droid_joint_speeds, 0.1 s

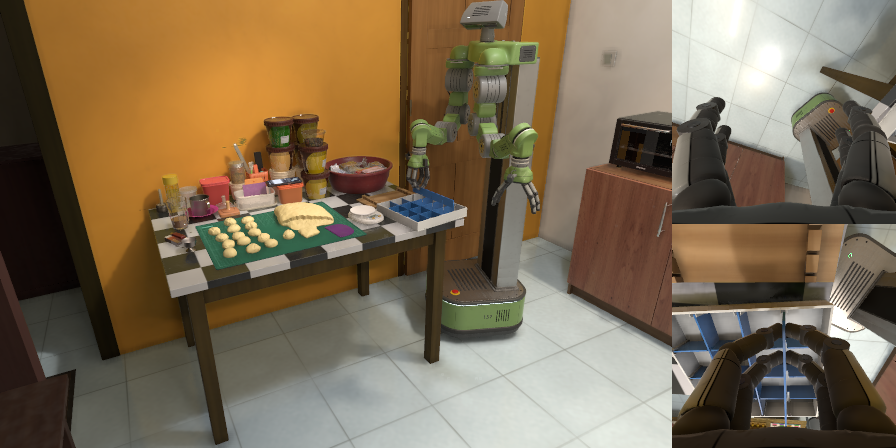R joints -52 -4 61 51 129 136 -25, 363 165 90, 2 2 -100, -90 -44 -3, 0, tips 18 -6 146, 18 7 146, -18 7 146, -18 -6 146. L joints 87 -22 80 58 66 -155 113, 103 589 137, 0 0 -100, 69 -72 0, 126, tips 18 74 147, 18 -74 147, -18 -74 147, -18 74 147. Torso joints 679. Base. Camera 853 2129 754, -5 -92 -39, -100 7 -4

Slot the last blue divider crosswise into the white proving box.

[-0.01, -0.03, -0.01, 0.06, 0.02, -0.04, 0.02, 1.00, 0.000, 0.000, 0.000, 0.000, 0.000, 0.000, 0.000, 0.000, 0.000, 0.000, 0.000, 0.000, 0.00, -0.01, 0.00, 0.00, 0.00, 0.00, 0.00, 0.00, 0.000, 0.000, 0.000, 0.000, 0.000, 0.000, 0.000, 0.000, 0.000, 0.000, 0.000, 0.000, 0.000, 0.000, 0.000, 0.00]
